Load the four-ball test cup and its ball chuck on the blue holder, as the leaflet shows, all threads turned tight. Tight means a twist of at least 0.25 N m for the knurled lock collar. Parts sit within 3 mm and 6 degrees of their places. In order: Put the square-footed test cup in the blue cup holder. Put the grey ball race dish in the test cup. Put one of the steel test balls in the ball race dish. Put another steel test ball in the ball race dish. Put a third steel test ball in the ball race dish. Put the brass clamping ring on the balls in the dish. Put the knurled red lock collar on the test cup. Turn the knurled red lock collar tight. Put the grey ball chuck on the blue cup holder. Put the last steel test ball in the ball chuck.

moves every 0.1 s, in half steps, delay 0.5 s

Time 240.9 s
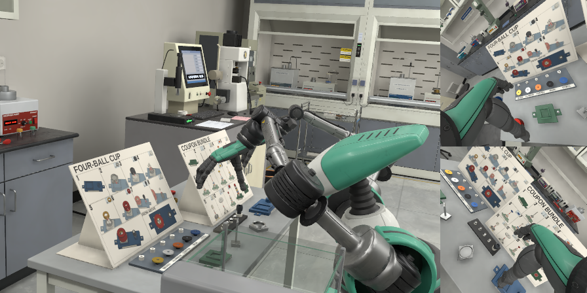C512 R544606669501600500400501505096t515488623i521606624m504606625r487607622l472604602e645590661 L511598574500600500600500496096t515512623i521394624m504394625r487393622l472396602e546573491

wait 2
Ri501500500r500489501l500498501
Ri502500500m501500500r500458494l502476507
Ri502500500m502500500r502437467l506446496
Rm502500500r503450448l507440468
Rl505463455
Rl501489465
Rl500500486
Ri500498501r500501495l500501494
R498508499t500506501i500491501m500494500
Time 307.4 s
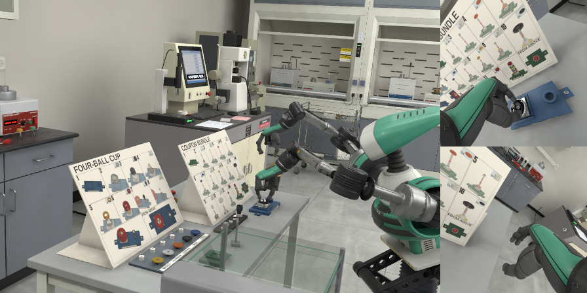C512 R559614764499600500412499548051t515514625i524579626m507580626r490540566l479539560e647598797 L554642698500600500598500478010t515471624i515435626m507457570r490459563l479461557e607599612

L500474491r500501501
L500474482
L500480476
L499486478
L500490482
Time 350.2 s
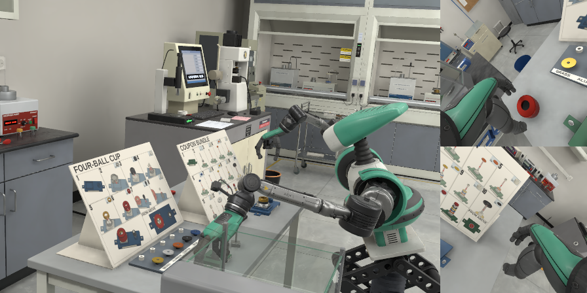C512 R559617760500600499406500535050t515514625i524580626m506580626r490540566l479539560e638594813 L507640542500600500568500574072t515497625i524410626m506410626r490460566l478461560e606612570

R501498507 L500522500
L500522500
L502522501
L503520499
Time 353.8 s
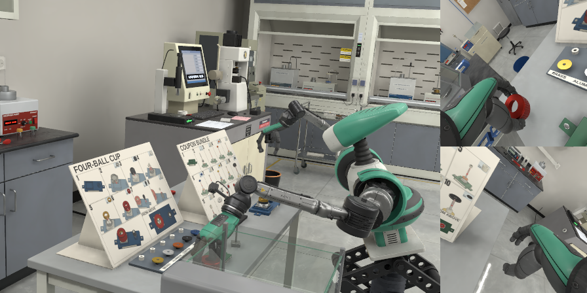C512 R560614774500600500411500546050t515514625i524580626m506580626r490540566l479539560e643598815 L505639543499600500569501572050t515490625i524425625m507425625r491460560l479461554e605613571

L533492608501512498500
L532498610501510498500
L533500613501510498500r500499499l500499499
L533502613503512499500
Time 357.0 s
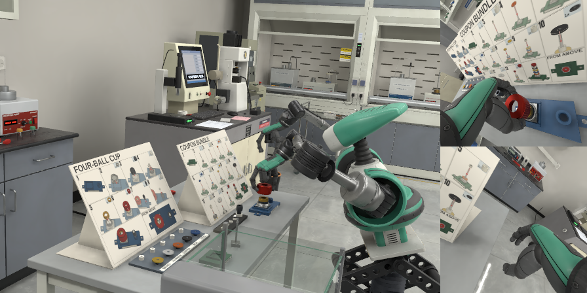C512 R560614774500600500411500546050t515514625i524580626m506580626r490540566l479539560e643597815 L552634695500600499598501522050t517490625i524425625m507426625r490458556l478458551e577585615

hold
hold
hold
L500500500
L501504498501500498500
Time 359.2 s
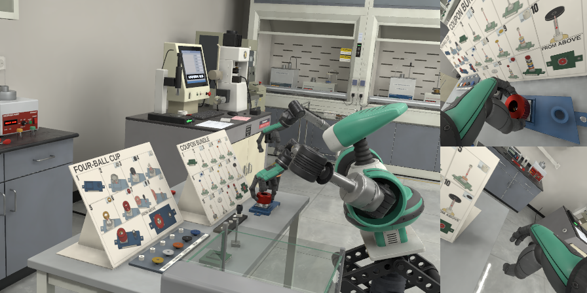C512 R560614774500600500411500546050t515514625i524580626m506580626r490540566l479539560e643598815 L552643696500600500598500521050t516490625i523425625m506426626r490457556l478458550e575588615

L502500501500532500500
L501502498500560500500
L502504496500584500500
L502504496500600500500
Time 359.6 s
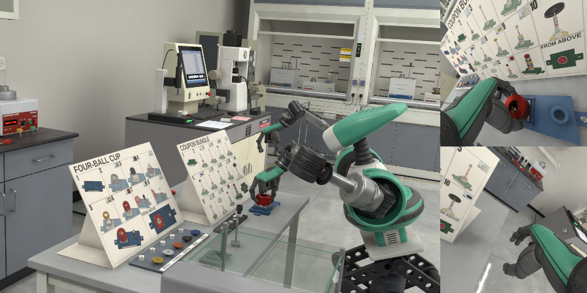C512 R560614774500600500411500546050t515514625i524580626m506580626r490540566l479539560e643598815 L552644695500600500598500521050t516490625i524425625m506426626r490457556l478458550e575589615

L502504496500606500500
L501504494500608500500
L501504494498608499500
L499504493500606500500i498520496
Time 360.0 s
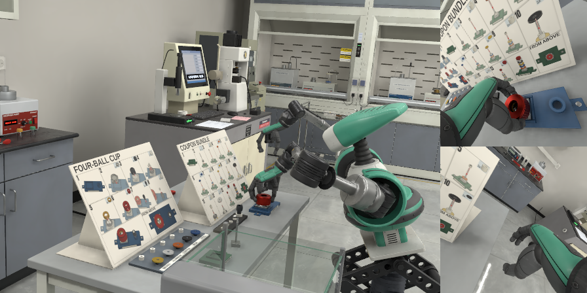C512 R560614774500600500411500546050t515514625i524580626m506580626r490540566l479539560e643598815 L552644696500600500600500493050t515490625i524425625m506426626r490457556l478458550e576591610

L497506492500606500500
L497506492501608498500t498467493i498521495m500520493
L497506492499608497500
L495506491498608499500
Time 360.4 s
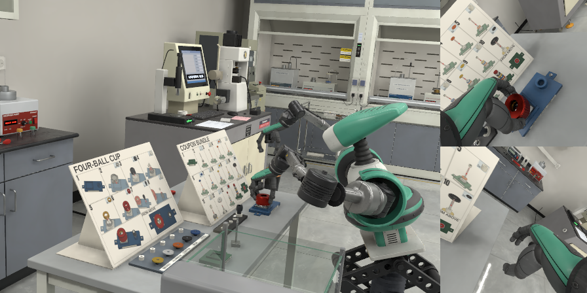C512 R560614774500600500411500546050t515514625i524580626m506580626r490540566l479539560e643598815 L552644696500600500568500427049t516489624i524424626m506425626r490457556l478458550e580601595

L495506491498608499500
L495506491498608499500
L494506493498608499500
L494504493498606499500
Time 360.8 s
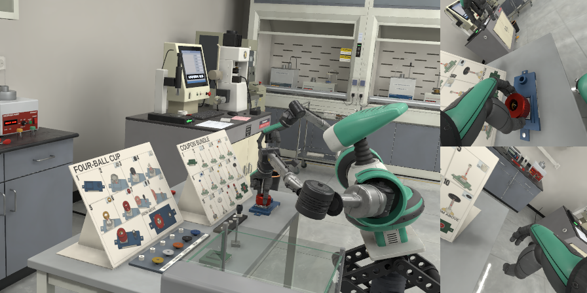C512 R561614774500600500411500546050t515514625i524580626m506580626r490540566l479539560e643598815 L553644697500600500499500400049t516488624i524423626m506424626r490457556l478458550e579610594

L494504495497606501500
L495504496497608501500t502469494i497522495m500523493
L497504496497610501500
L496502498497610501500t504469493m500522493
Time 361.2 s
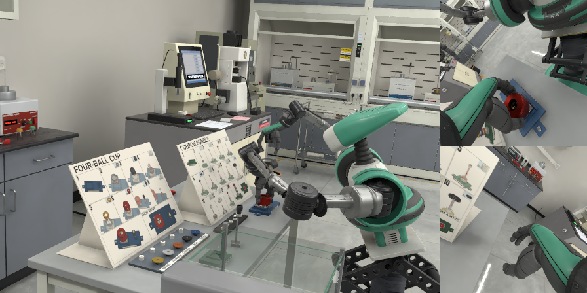C512 R561614774500600500411500546050t515514625i524580626m506580626r490540566l479539560e643598815 L553643696500600501430501429049t514487624i525422626m506423626r490457556l478458550e571616607

L495502497498606504500
L494500499499606502500t504467493
L494500499499608502500
L494500499499596502500
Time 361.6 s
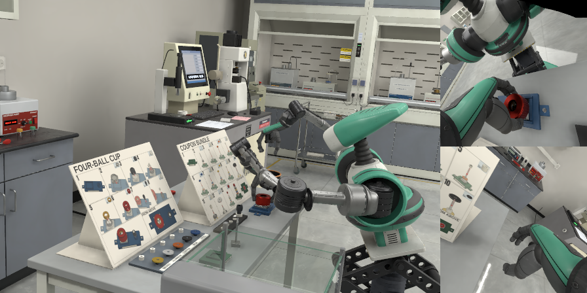C512 R560614774500600500411500546050t515514625i524580626m506580626r490540566l479539560e643598815 L553644696501600501400501497049t512488624i524424625m506424626r490457556l478458550e566617627

L496500500499556502500
L496500500499520502500
hold
Lt505467493
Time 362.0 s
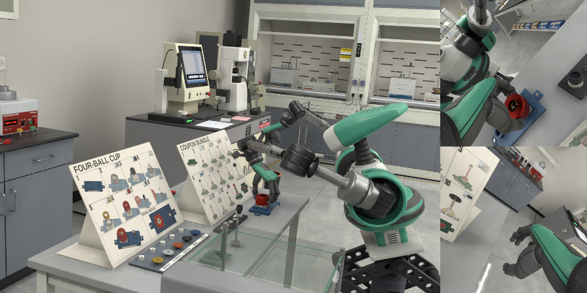C512 R560614774500600500411500546050t515514625i524580626m506580626r490540566l479539560e643598815 L553644695501600500425501566050t513489624i524424625m506424626r490457556l478458550e570592640

L500500500500500500500
hold
hold
hold
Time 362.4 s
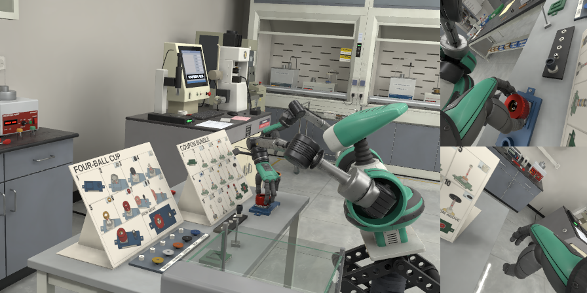C512 R560614774500600500411500546050t515514625i524580626m506580626r490540566l479539560e643598815 L553644695501600500452501588050t513489624i524424625m506424626r490457556l478458550e574585645

L500500500500500500500
hold
hold
hold
hold
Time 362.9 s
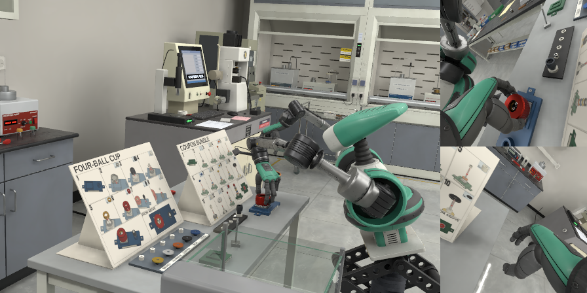C512 R560614774500600500411500546050t515514625i524580626m506580626r490540566l479539560e643598815 L553644695501600500453501588050t515489624i524424625m506425626r490457556l478458550e574585645

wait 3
Lt504467494i497519496m500518494
L500500500t502484499i499509499m500509498
Lt499500500i501500500m500501500
Lt500501500i500499500m500499500
Lt500501500i500498500m500498500
Lt500501500i499498500m500498500
Lt500503500i500497500m500497500
Li500493500m500491500r500502503l500501501
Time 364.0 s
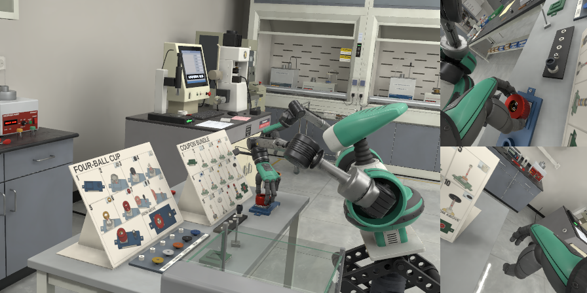C512 R560614774500600500411500546050t515514625i524580626m506580626r490540566l479539560e643598815 L553644695501600500453501588051t515491625i524424626m506425626r490457556l478458550e574585645

Lt500500499i500494500m500493500r500502506l501502505
Lt500497500i500497500r500500505l500502504
Lm500500499r500500503l501501506
L500500500499470502500r500500502e502498501
L497500501501426503500l501501504e496504494
L495500502501394503500t500499500r500500502l500500502
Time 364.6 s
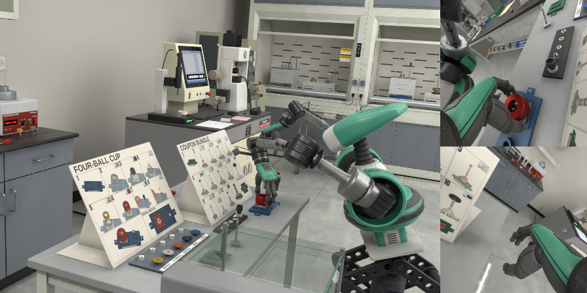C512 R560614774500600500411500546050t515514625i524580626m506580626r490540566l479539560e643598815 L553644695501600500453501588062t515494625i524417626m506417626r490458558l478459551e574585645

L496500500502384501500r500500502e483526448
L499502497501382498500
L499500497501382498500r500501502e492526408
L501500498503382499500e493538393
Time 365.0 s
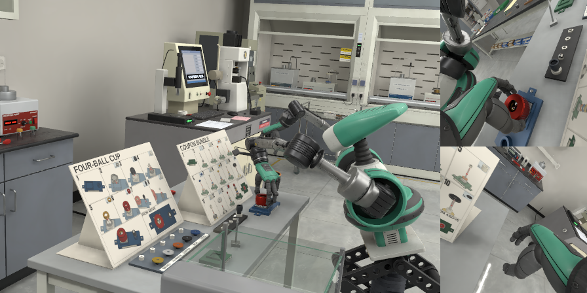C512 R560614774500600500411500546050t515514625i524580626m506580626r490540566l479539560e643598815 L553644695500600499440501580061t515492625i524416626m506416625r490459563l479461558e574585645

Re502500501 L500500500503382499500e499556380
L499494497502380501500
L499500497502380501500m501500500
L498494499502382501500
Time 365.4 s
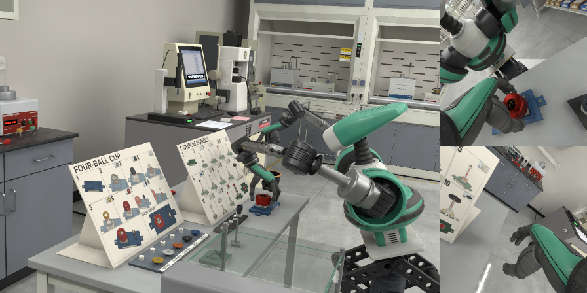C512 R560614774500600500411500546050t515514625i524580626m506580626r490540566l479539560e643597815 L552644695500600499401500512060t515491625i524416626m506416625r490459565l479461559e572589636

L498496499504384502500e557470416
L500496500504386502500
L500496500503392504500i499502499m500502500e561438460
L502496501501400503500m500501500
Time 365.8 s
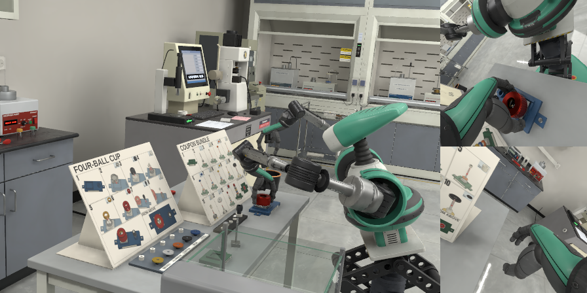C512 R560614774500600500411500546050t515514625i524580626m506580626r490540566l479539560e643598815 L552644695500600499425499434061t515491625i524415626m506415625r490460566l479461559e572596614

L502494501502408501500e560408513
L504498502502414501500
L502496501502416501500e551416546
L502496501500416500500i500500501e527444546
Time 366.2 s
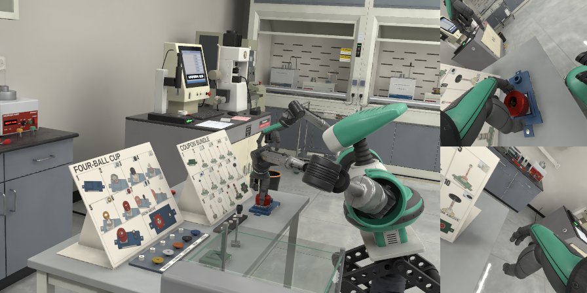C512 R560614774500600500411500546050t515514625i524580626m506580626r490540566l479539560e643598815 L552644695501600499498499400061t515491625i524415626m507415625r490460566l479461559e583591598

L502498501500416500500e504470544
L501500503500406500500e479490550
L501500503502394501500e458506562
L499498502502384501500e439522573
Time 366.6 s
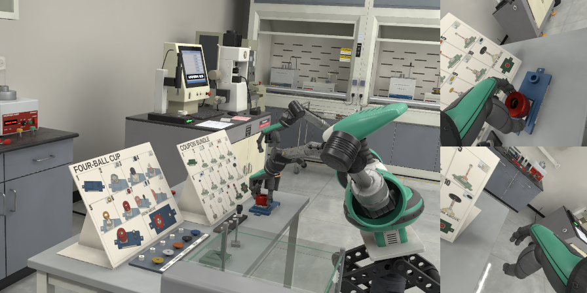C512 R560614774500600500411500546050t515514625i524580626m506580626r490540566l479539560e643598815 L552644695501600500559499419060t515491625i523416625m507416625r490460566l479461559e594573599

L501500503500382500500e427540581
L504502502501382498500e439536593
L504502502499382497500
L502500501499382497500t501499500
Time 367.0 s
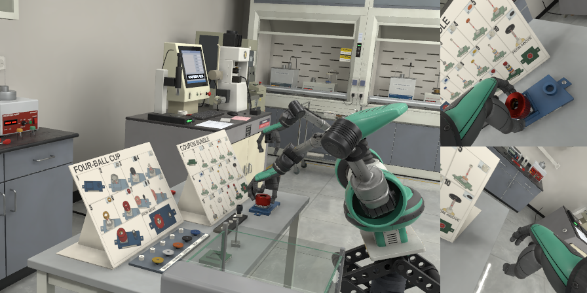C512 R560614774500600500411500546050t515514625i524580626m506580626r490540566l479539560e643598815 L552644695501600500596499471060t515491625i523416626m507416625r490460566l479461559e596566609

L504502502499382497500e490512588
L502500501499404497500e501504569
L502494501500436500500t500499500
L503492499500466500500
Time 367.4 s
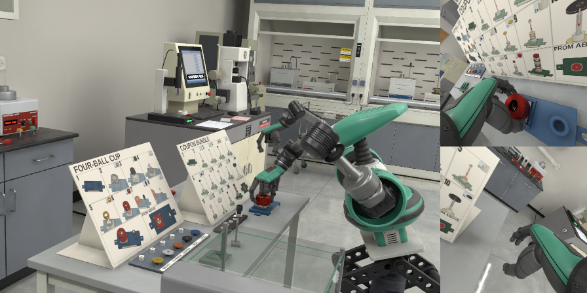C512 R560614774500600500411500546050t515514625i524580626m506580626r490540566l479539560e643597815 L552644695500600501586500551061t515492624i523416626m507416625r490460566l479461559e584571624

hold
hold
hold
hold
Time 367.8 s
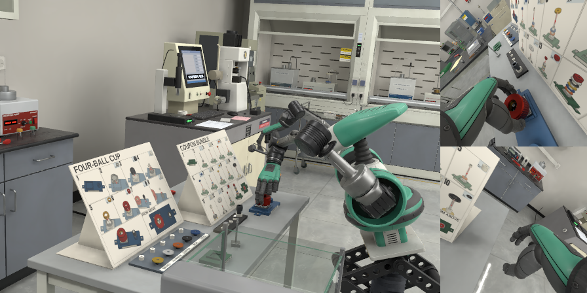C512 R560614774500600500411500546050t515514625i524580626m506580626r490540566l479539560e643597815 L552644696500600500529500596060t515491624i523416626m507416625r490460566l479461559e582573642

Lt500499500m500501500
Lt500495500i500504500m500505500
hold
Lt500501500i500504500m500505500
Lt500501500i500505500m500505500
Lm499500500
